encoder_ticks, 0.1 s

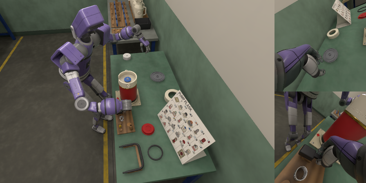R joints 69 40 -53 81 92 -88 -93, 442 -172 58, 0 -1 -100, -52 85 -1, 11, tips 15 32 124, 24 58 126, 7 59 125, -10 40 59. L joints 13 51 38 118 66 -85 -7, 399 430 231, 0 0 -100, -98 18 0, 25, tips 15 -27 124, 24 -67 126, 6 -66 125, -10 -40 66. Torso joints 424. Base. Camera 811 -833 1122, -24 62 -75, 93 36 0
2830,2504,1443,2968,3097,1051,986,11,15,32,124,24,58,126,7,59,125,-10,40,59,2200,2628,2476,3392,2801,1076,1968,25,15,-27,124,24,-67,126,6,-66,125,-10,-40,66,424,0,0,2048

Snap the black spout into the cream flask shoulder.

2833,2507,1446,2978,3101,1046,995,0,17,48,120,23,50,123,6,53,123,-10,41,58,2200,2628,2476,3392,2801,1076,1968,25,15,-27,124,24,-67,126,6,-67,125,-10,-40,66,424,0,0,2048
